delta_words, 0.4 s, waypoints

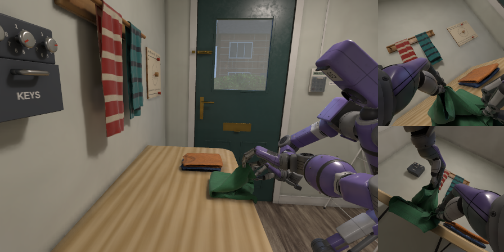R 299 420 843, -90 41 -15, -40 -91 -5, 0, tips 13 41 124, 22 49 125, 4 52 127, -12 47 122. L 248 330 789, -64 67 39, 60 74 -30, 0, tips 12 -41 125, 21 -52 126, 4 -50 125, -13 -47 121. Base. Camera 449, 0 21 98, 100 -2 0

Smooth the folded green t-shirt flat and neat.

R right 0 open 1t505529485i497481491m501488493r500501500 L right 1 down 5 away 3 tipaway 0t506468484i498521490m500508496 B500500500
